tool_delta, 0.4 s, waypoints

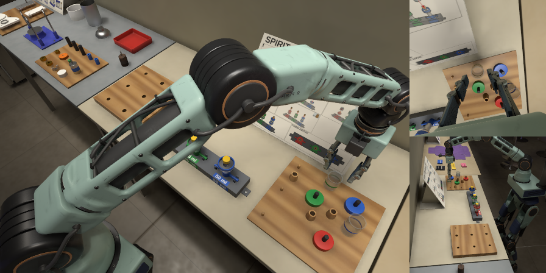R 330 636 370, 0 100 0, 75 0 -66, 55. Base. Camera 1587, -5 78 62, 100 6 0

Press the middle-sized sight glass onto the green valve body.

R499499510500500500500
